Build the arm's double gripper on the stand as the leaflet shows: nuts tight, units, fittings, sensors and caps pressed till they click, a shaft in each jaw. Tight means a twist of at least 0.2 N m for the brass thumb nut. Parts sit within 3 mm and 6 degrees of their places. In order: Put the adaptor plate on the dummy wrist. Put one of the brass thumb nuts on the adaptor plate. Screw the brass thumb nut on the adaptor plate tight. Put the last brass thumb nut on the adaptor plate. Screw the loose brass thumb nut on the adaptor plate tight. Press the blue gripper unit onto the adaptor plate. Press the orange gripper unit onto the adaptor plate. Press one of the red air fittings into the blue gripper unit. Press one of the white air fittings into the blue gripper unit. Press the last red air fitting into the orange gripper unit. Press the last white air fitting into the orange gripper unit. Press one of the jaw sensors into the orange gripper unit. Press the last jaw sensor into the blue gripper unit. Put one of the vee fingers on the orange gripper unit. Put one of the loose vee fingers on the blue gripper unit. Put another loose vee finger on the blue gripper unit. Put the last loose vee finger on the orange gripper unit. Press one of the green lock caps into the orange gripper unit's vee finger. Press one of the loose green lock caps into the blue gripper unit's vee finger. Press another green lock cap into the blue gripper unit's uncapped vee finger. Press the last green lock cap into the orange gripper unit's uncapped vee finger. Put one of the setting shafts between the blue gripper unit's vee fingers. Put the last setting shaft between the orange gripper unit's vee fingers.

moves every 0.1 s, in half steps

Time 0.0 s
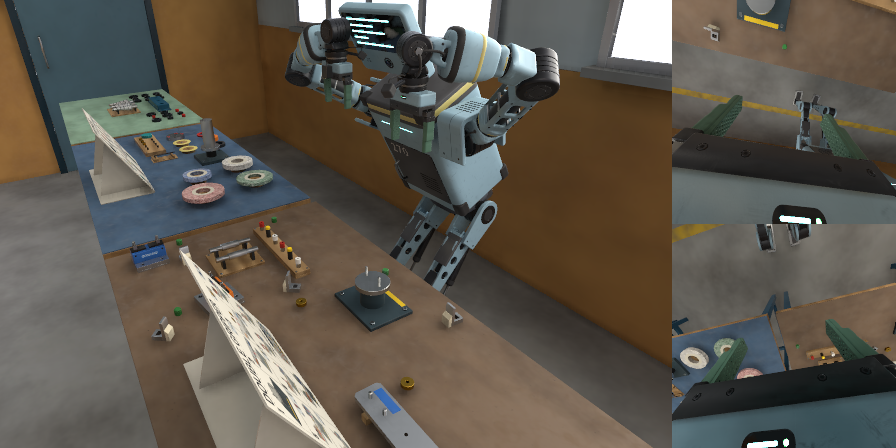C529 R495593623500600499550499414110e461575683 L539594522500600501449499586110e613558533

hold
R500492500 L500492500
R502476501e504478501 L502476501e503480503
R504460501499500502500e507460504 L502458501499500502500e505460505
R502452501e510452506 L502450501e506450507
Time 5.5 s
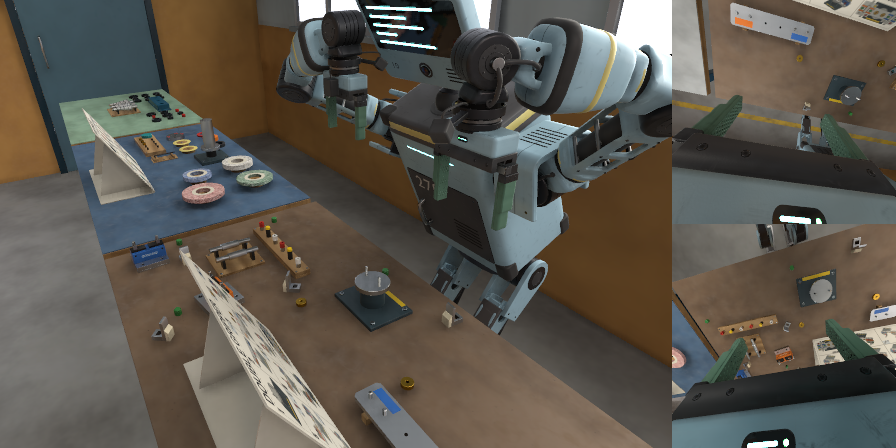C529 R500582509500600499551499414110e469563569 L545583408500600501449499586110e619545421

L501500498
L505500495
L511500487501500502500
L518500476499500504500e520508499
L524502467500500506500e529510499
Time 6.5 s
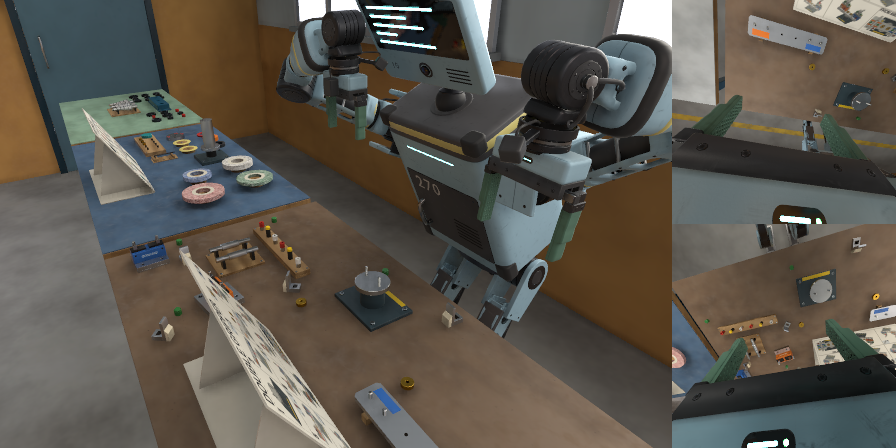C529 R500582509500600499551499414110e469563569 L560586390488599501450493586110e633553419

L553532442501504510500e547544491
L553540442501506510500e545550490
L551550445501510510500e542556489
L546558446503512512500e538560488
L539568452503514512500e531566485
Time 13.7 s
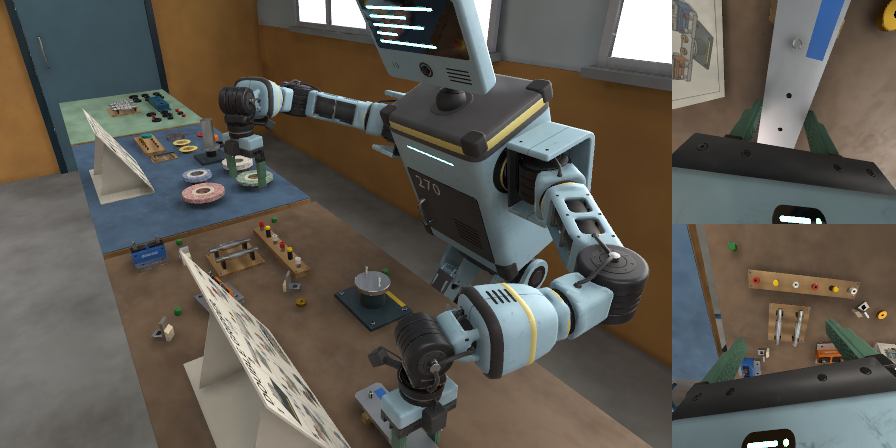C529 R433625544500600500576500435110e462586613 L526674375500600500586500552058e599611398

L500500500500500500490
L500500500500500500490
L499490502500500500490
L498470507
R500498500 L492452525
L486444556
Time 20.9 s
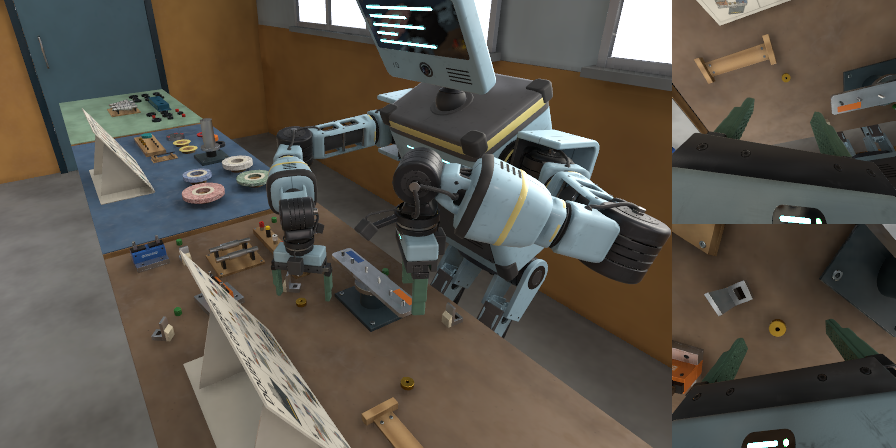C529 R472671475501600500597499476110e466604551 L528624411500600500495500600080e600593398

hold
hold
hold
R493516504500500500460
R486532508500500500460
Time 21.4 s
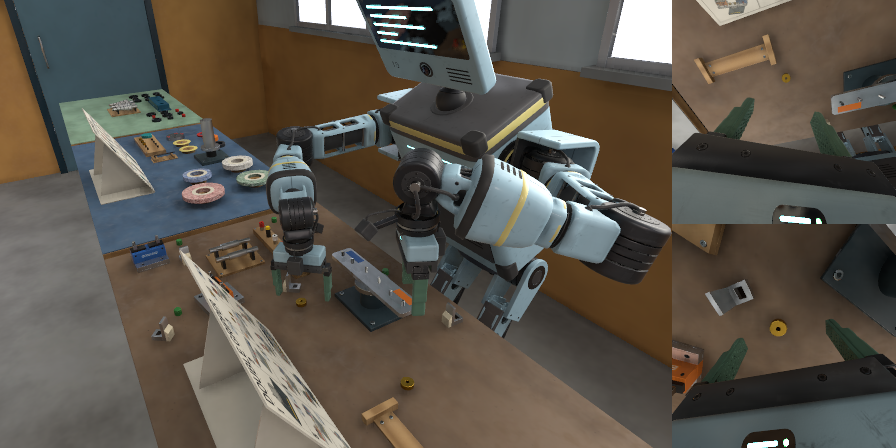C529 R472672476500600499597500476108e466605552 L528624411500600500495500600080e600593398

R489536507500500500460
R495528503500500500460
R498516501500500500465
R500504500
hold
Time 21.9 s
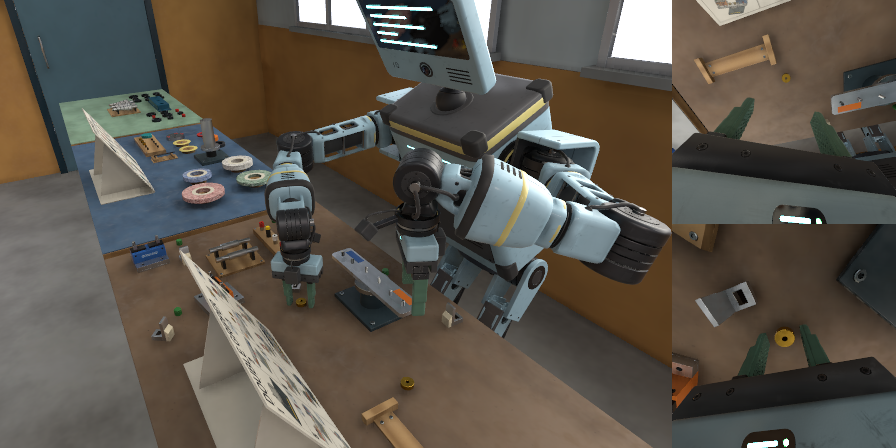C529 R470678476501600500597499476044e466608552 L528625411500600500495500600080e600593398

hold
hold
R500500500500500500460
R500500500500500500460
R500500500500500500470
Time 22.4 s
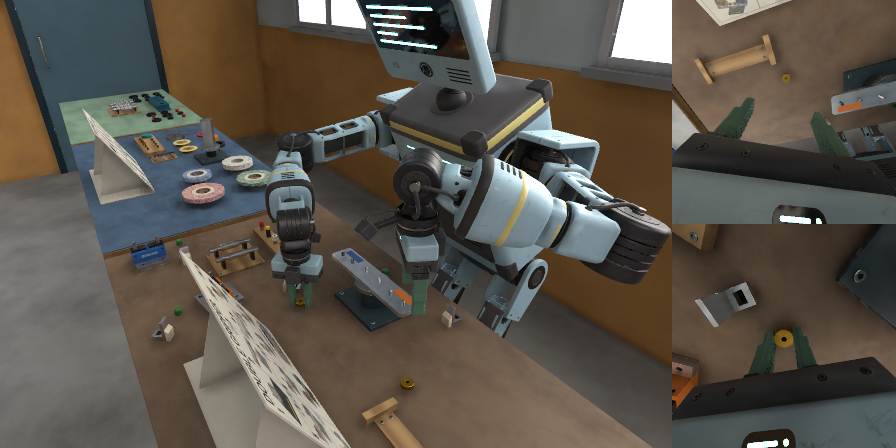C529 R470678477500600500597499476025e466608552 L528625411500600500495500600080e600593398

hold
R500488500
R502468499
R515448502
R535432505
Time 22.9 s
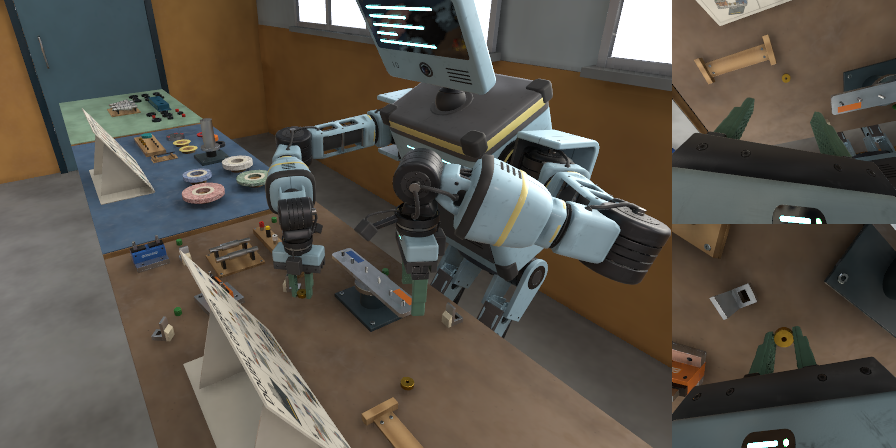C529 R472670477500600499597499476025e466605553 L528625411500600500495500600080e600593398

R556430508
R572438507
R583448509
R588456510e508466485
R589462509
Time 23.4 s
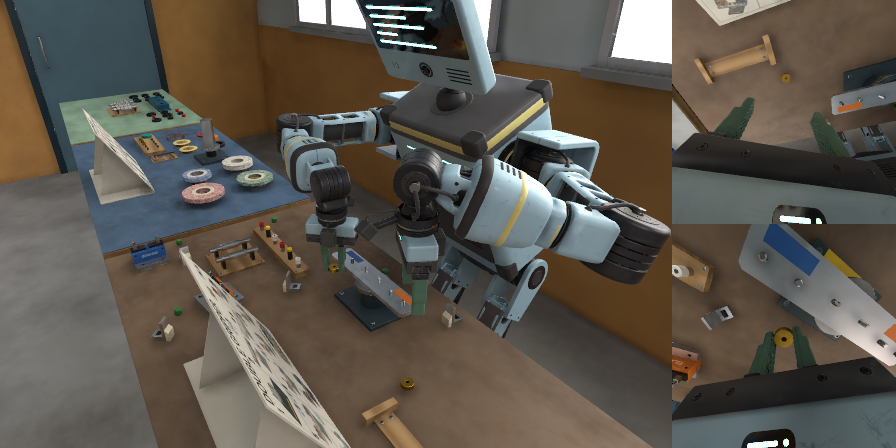C529 R494655479500600499597500476025e466595552 L528625411500600500495500600080e600593398

R589466509
R577474510
R558484509
R536498505
R515512500
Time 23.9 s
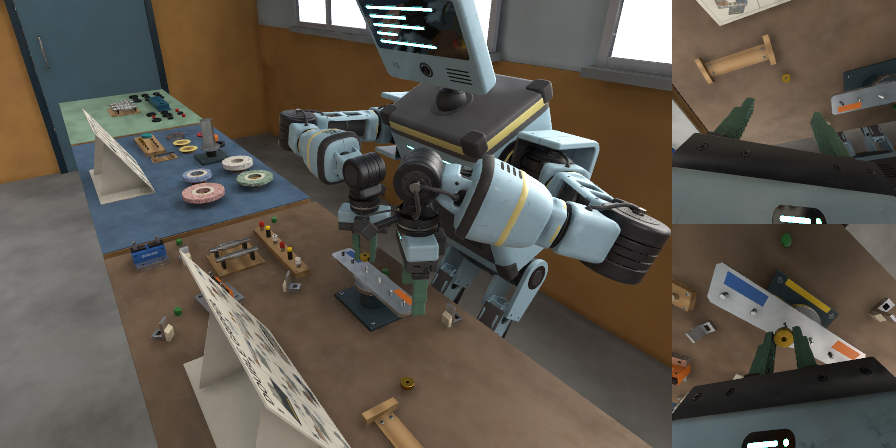C529 R510650481501600499597499476025e469591547 L528625411500600500495500600080e600593398

R502518499
hold
R500502500
hold
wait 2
R502504499
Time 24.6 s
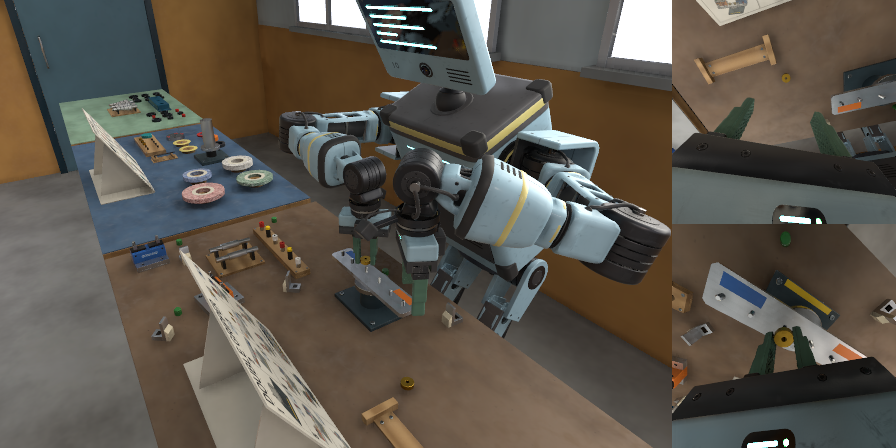C529 R510652481501600499597499476025e469593547 L528625411500600500495500600080e600593398

R502510499
R502514499
R502514499
R500516500
R500516500500504500500
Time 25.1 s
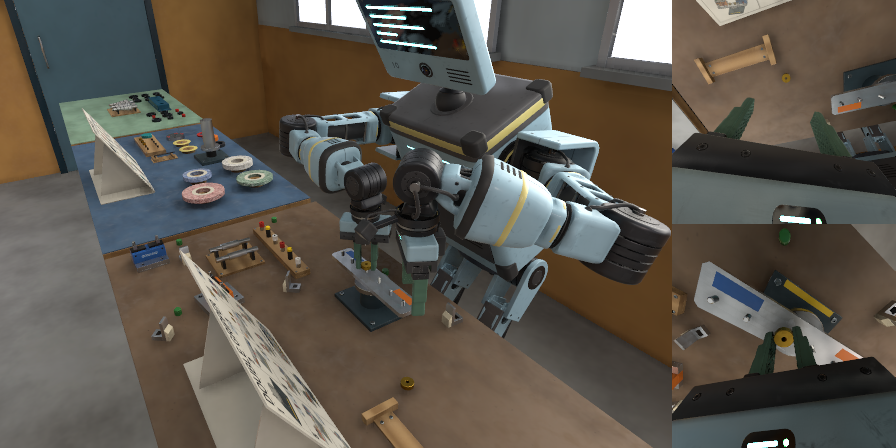C529 R510656481501600499597499476025e469595546 L528625411500600500495500600080e600593398

R500510500500528500500
R500502500500556500500
R501502502500582500500e500494500
R501502502500598500500
R501502502500606500500
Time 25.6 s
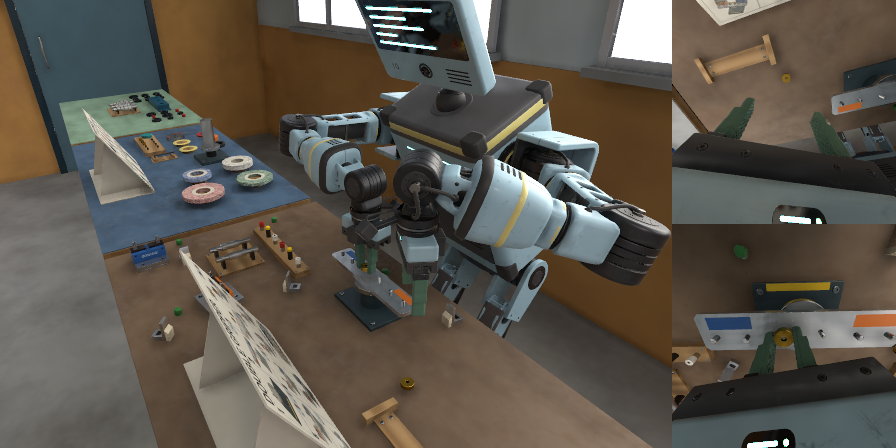C529 R510657481500600499560499420025e469594546 L528625410500600500495500600080e600593398

R501502502500608500500e503490497
R501502502500608500500
R501502502500608500500
R501502502500608500500
R501502502500608500500e503490497
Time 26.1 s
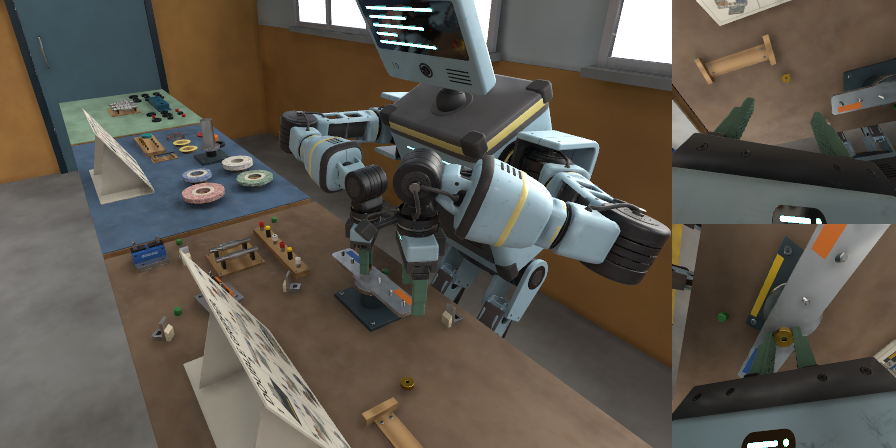C529 R510657481500600499463499407025e469592546 L528625411500600500495500600080e600593398

R502502501500608500500
R502502501500608500500
R501502502500606500500
R501502502500606500500e503490497
R501502502502608499500
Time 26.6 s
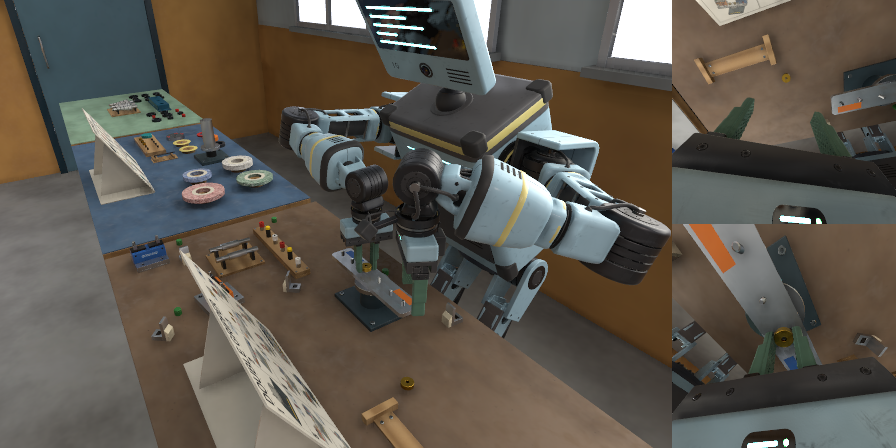C529 R510657481499600500402499482025e470590546 L528625411500600500495500600080e600593398

R501502502500608500500
R501502502500608500500
R500502500500608500500e505484497
R501502502502608499500
R501502502500608500500
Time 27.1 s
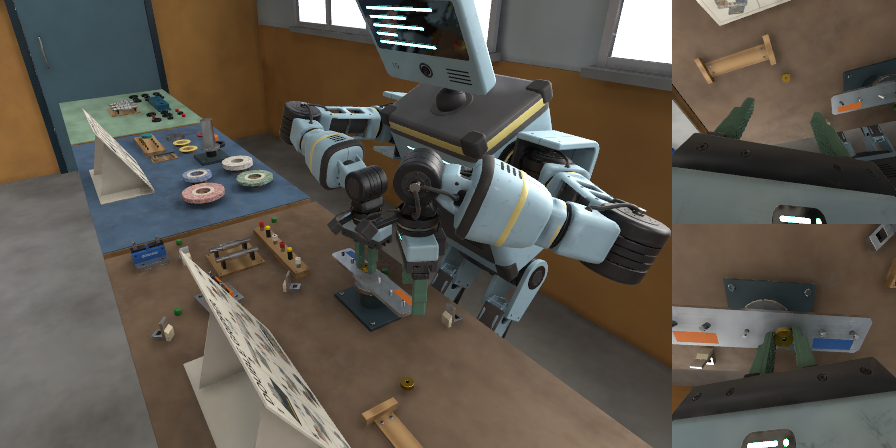C529 R510657481500600500434500575025e471586545 L528625411500600500495500600080e600593398

R501502502500608500500
R501502502500608500500
R501502502500608500500
R501502502502608499500e507482496
R501502502502608499500
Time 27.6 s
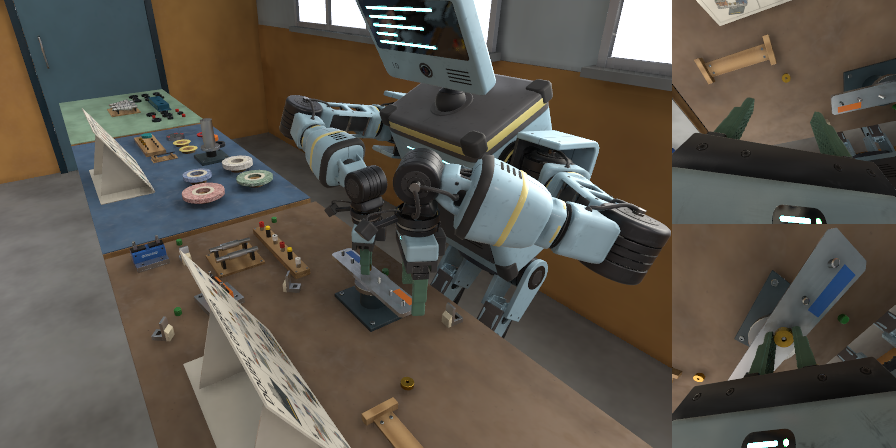C529 R510657481500600500529500596025e472583545 L528624411500600500495500600080e600593398

R501502502500600500500
R501502502500562500500
hold
hold
R501502502500500500500
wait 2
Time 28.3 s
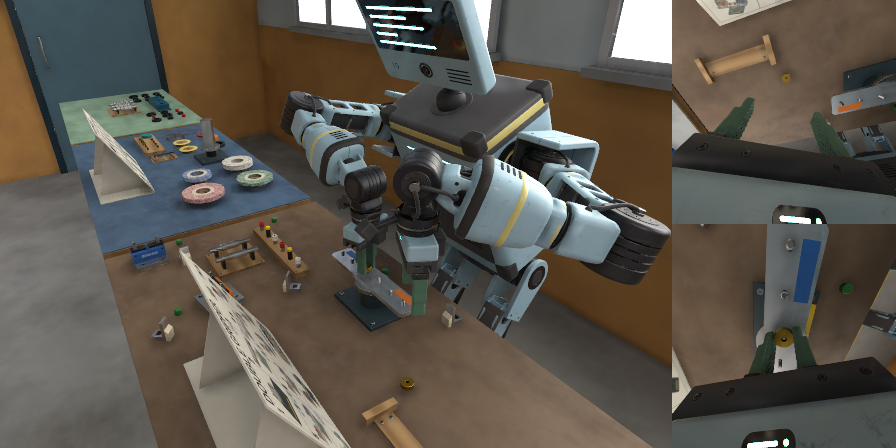C529 R510657481500600500563500578025e473580545 L528625411500600500495500600080e600593398

R501502502502472499514
R501502502502440499510
R501502502500418500500
R501502502500404500500
R501502502500396500500
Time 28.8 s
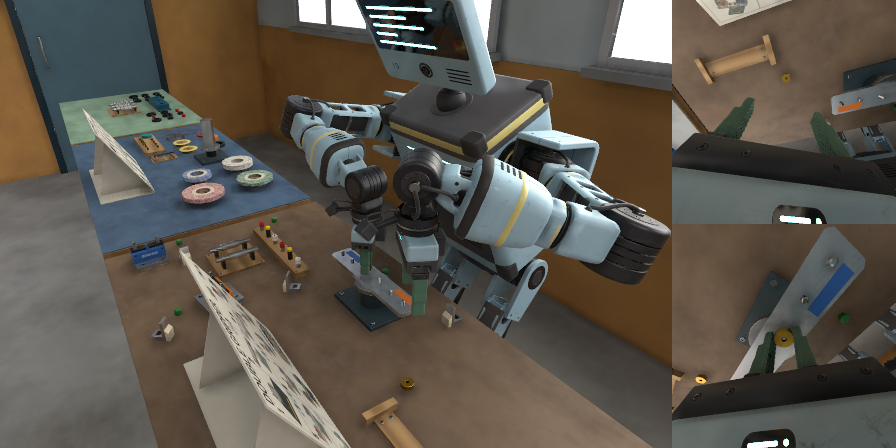C529 R510657481500600500512500599028e472583545 L528625411500600500495500600080e600593398

R500502500499396498500e495512503
R500500500500396500500
R499498498500396500500
R499498498500398500500
R500500500500400500500
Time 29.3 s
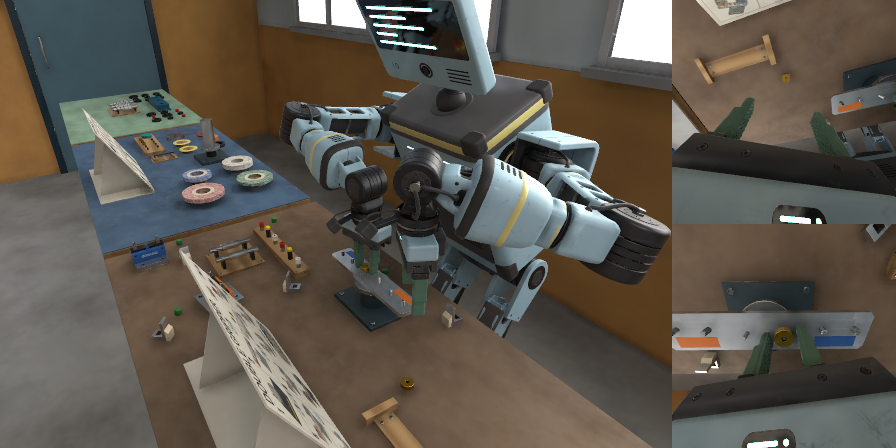C529 R510657481500600500424499565035e471587545 L528625411500600500495500600080e600593398

R501500502500398500500
R500500500500398500500e497508503
R500500500500398500500
R500500500500398500500
R500500500500398500500
